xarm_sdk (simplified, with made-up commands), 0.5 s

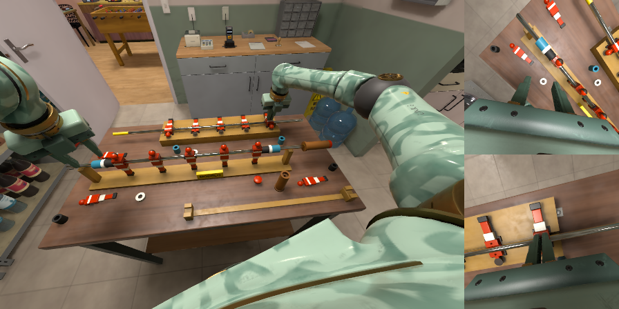R 605 -427 77, 19 -5 -98, -27 -96 0, 5. L 498 220 213, 19 6 -98, 32 -95 0, 42. Base. Head -23 50. Camera 123 -29 523, 59 -25 -77, -39 -92 0
right.set_servo_cartesian([605.1, -426.5, 77.2, -179.9, -11.3, -15.9])
right.set_gripper_position(36)
left.set_servo_cartesian([498.4, 219.6, 212.9, 179.7, -11.6, 19.0])
left.set_gripper_position(327)
base.move(0.0, 0.0, 0.0)
head.move(-23.0, 50.4)

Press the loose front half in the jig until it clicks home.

right.set_servo_cartesian([606.1, -427.3, 60.2, -179.9, -11.3, -15.9])
right.set_gripper_position(56)
left.set_servo_cartesian([499.4, 219.0, 212.4, 179.8, -11.5, 19.0])
left.set_gripper_position(331)
